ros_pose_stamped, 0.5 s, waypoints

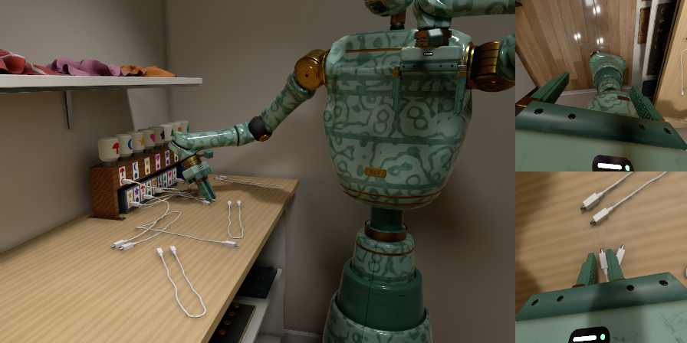R 195 -547 18, -13 48 -87, 96 27 0, 21. L 294 141 359, 0 0 -100, 0 -100 0, 110. Base. Camera 1195 317 412, -81 -54 -22, -56 83 0
right_pose: {position: {x: 0.1951, y: -0.5475, z: 0.0183}, orientation: {x: -0.583, y: -0.771, z: -0.155, w: 0.204}}
right_gripper: {position: 0.0207}
left_pose: {position: {x: 0.2942, y: 0.1413, z: 0.3586}, orientation: {x: 1.000, y: 0.001, z: 0.000, w: 0.000}}
left_gripper: {position: 0.1100}
base: {forward: 0.0000, left: 0.0000, turn_left: 0.000}

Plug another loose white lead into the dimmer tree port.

right_pose: {position: {x: 0.1983, y: -0.5560, z: 0.0175}, orientation: {x: -0.583, y: -0.771, z: -0.156, w: 0.205}}
left_pose: {position: {x: 0.2947, y: 0.1410, z: 0.3585}, orientation: {x: 1.000, y: 0.001, z: 0.000, w: 0.000}}
base: {forward: 0.0000, left: -0.0001, turn_left: 0.000}
